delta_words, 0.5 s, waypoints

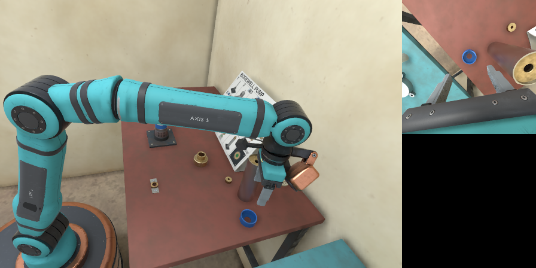R 218 469 411, -1 100 0, 11 0 99, 75. Camera 624, 6 58 81, 99 -11 0

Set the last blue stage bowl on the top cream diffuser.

R down 133 away 1 tipaway 0
